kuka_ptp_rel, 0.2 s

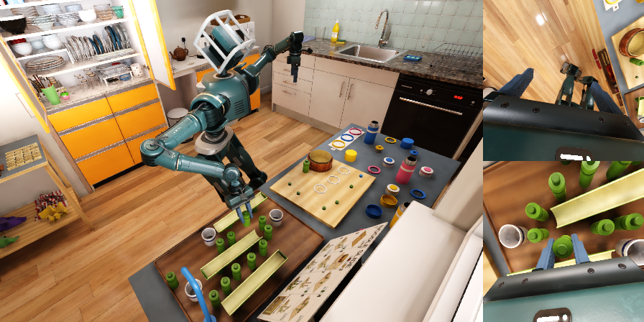R joints 94 106 -116 125 -124 60 -118, 323 -487 101, 32 -19 -93, -53 -85 -1, 31. L joints 147 80 -111 119 -63 115 -116, 302 359 388, 1 0 -100, 34 -94 1, 110. Torso joints 365. Base. Camera 596 -1062 896, -34 71 -62, 92 39 -6

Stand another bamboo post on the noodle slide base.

R: PTP_REL {A1 0.67, A2 -3.01, A3 3.23, A4 4.11, A5 1.04, A6 5.83, A7 5.00}
R: GRIP(24.2)
